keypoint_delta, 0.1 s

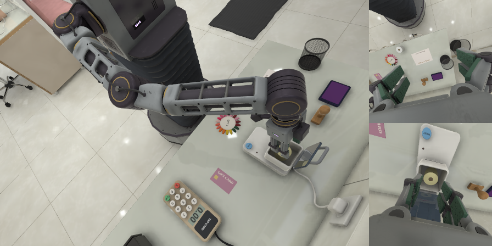R 155 578 185, 17 98 -14, 70 -2 71, 47. L 199 359 611, 0 100 0, 65 0 76, 112. Camera 718, -24 87 44, 96 26 0

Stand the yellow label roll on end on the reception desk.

R504523499499499496492502503 L500500500
